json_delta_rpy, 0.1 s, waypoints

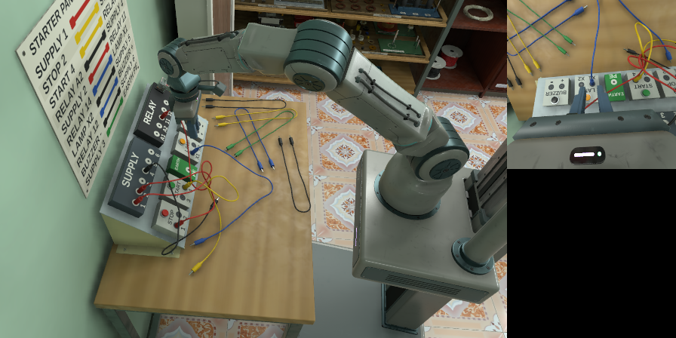R 629 -46 954, -10 -2 -99, -14 99 0, 21. Base. Camera 366 653 1692, 9 -63 -77, -98 -20 6

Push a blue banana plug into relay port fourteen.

{"arm": {"position": {"x": -11.3, "y": 13.7, "z": 43.2}, "rotation": {"roll": -0.3, "pitch": -0.6, "yaw": 0.0}}, "base": {"forward": -0.2, "left": 0.0, "turn_left": 0.0}}
